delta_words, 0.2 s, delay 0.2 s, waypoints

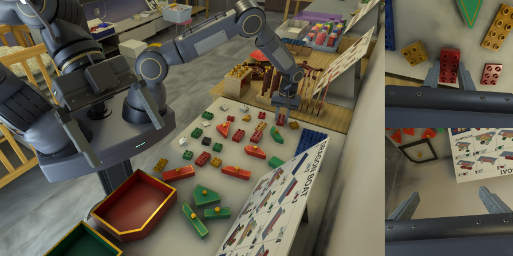R -110 255 294, 45 77 -45, 70 0 71, 110. L 372 674 886, 0 100 0, -92 0 39, 31. Base. Camera 692, -2 63 78, 100 3 0

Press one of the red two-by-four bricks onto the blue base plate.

R right 0 tipaway 0 L up 20 tipaway 0 close 31 B500500500
